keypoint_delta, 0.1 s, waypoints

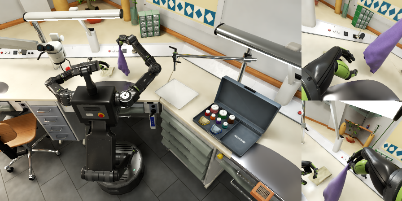R -320 889 1561, -41 86 31, -29 -45 85, 0, tips 17 55 119, 25 57 126, 5 44 119, -10 43 56, -22 42 51. L -471 1094 1522, 84 54 -1, -1 -1 -100, 30, tips 15 -24 124, 24 -69 125, 6 -69 125, -10 -40 66, -21 -39 60. Base. Camera 1235, -4 71 70, 100 6 0

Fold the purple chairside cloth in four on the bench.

R502501498492499487484497481t503517489i496483492m500495497r500500500l501499501 L494503510496498489504498479t499500500i500499500m500499499r500500500l501500499 B500500500
